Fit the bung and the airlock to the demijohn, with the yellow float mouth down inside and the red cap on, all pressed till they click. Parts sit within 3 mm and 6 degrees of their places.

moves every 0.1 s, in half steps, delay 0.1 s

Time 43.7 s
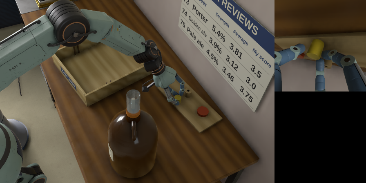C549 R546750461557582489518500598026t500459647i510506647m491505646e454642434

Rt500505500i497498499
Rt500505500
Rt500505500
Rt500505500i498499499
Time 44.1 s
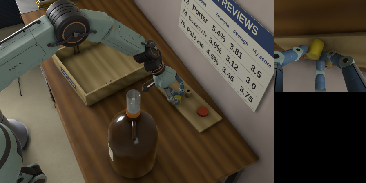C549 R546750461557582489518500598020t500464647i508505647m492504647e454642434

Rt500505500i497498499m502499500
Rt500505500i497497498
Ri497495498m503498500
Rm503497498
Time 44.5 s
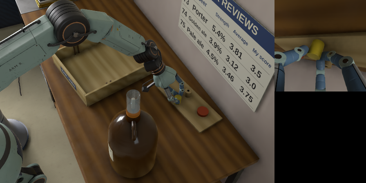C549 R546750461557582489518500598019t500466648i507505647m492505647e454642434

Ri497494497m503496498
hold
R500496500
R500478500
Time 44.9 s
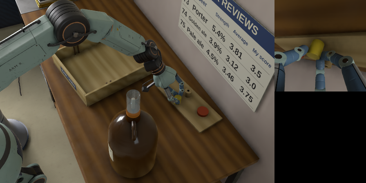C549 R546750461557582489518500598018t500465648i507504647m493504647e454642434

R498458498500498500500
R492434490500496500500
R487414482502496500500
R479406473500496500500
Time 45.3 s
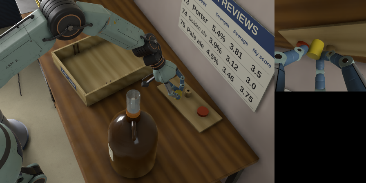C549 R545738460557582491517500599018t500465648i507504647m493504647e451635432

R475406465500496502500
R473408461500496502500
R471410459500496500500
R468408457500496500500
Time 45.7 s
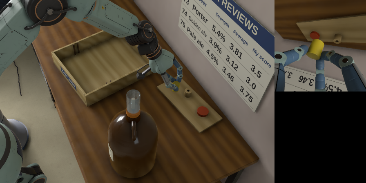C549 R539715451557582493513499599018t500465648i507504647m493504647e440613423

R468412455
R466414455498498502500
R464414453
R464414451
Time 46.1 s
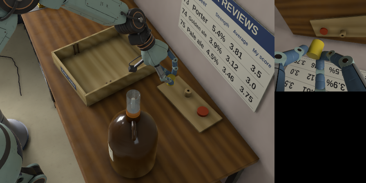C549 R532699442557582494511500599018t500465648i507504647m493504647e432602416

R464416449500500500500
R462420447
R460420447
R460424445500500502500
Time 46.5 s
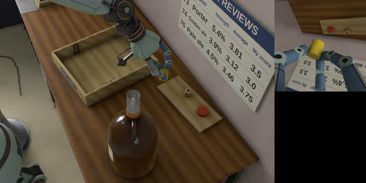C549 R524680431558582494511500599018t500465648i507504647m493504647e417591408

R458426442
R456428438500502500500
R454432436500504500500
R450438432500504502500
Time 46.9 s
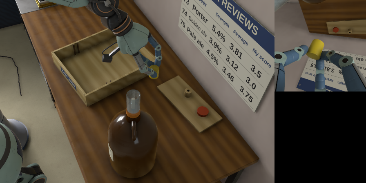C549 R513662416557582494512499599018t500465648i507504647m493504647e398582398

R448448430498506502500
R448470430498508500500
R452492436500508500500
R466510453500506502500
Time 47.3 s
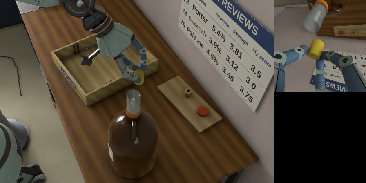C549 R502655401557582491516499599018t500465648i507504647m493504647e383580395

R479518471
R491514486498502500500
hold
R500502500500502500500
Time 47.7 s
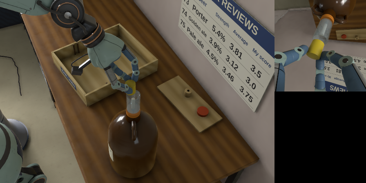C549 R499658397557582490518500598018t500465648i507504647m493504647e381580395

hold
hold
R508510502498500502500
R516520505496500504500
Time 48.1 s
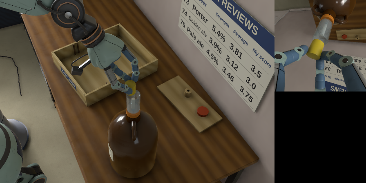C549 R499659397556582489518500598018t500465648i507504647m493504647e382580395

R514524505496500504500
R506522502
R500522500
R498522502
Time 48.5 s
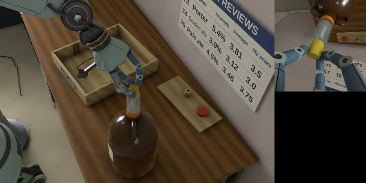C549 R501664397555583488518503598018t500465648i507504647m493504647e386580395

R498514502
R500504500
hold
hold
Rt500493500i502501500m498501500
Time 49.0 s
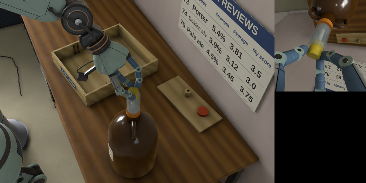C549 R501666398555583488518502598018t500465648i507504647m493504647e387580396

hold
Rt500493500
Rt500494500i502501500m498501500
Rt500496499i501501500m499501500
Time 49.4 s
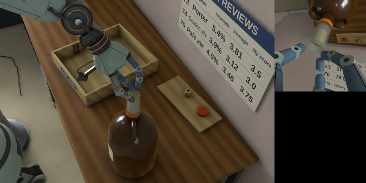C549 R501666398555583488518503598026t500457648i509505647m491505647e387580396

hold
hold
Rt500500499
hold
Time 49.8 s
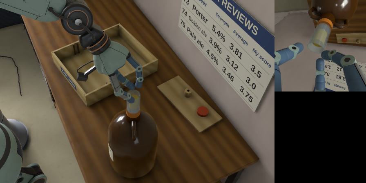C549 R501666398555583488518503598029t500455648i510505647m491505647e387580396

hold
hold
hold
R512482506t500510500i516510501m484510500
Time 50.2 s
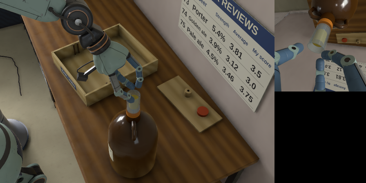C549 R501666398555583488518503598029t500455647i510505647m491505647e387580396

R527468517502502500500t500505500i525515500m474515500
R553478536506502498500
R574498551506502498500m485509499
R586522557508504498500
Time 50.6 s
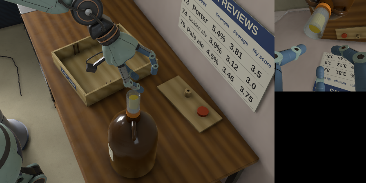C549 R509661403555583489519500598059t500460647i531518647m469518647e391581396

R584542557508504498500
R578556553508506496500
R574564551508506496500
R572572547508506496500
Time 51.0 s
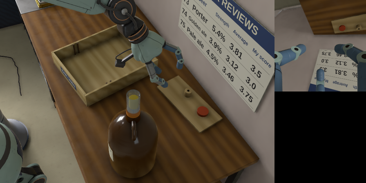C549 R527671415555583491524494597064t500460647i535520647m465520646e411587401

R570576547510508496500
R566576544508508496500
R564580544508508496500
R563584542508510496500
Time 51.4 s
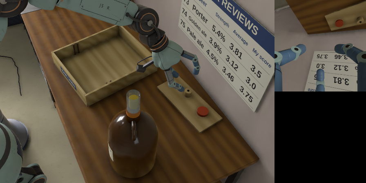C549 R544689427556583493530488595064t500460647i535520647m465520646e433601409

R561586540510510498500
R559588538510510498500
R557588536508510496500
R555594536508510496500
